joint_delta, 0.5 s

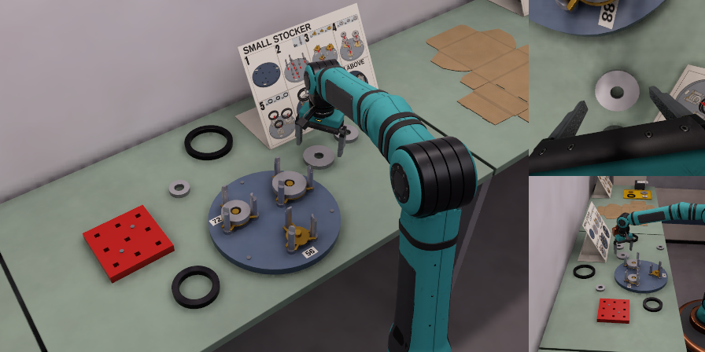R joints -1 7 103 0 70 40, 711 9 849, 0 0 -100, 63 77 0, 109. Camera -428 429 1899, 70 -16 -69, -24 -97 -2

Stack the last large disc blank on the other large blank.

R499507516500477501500
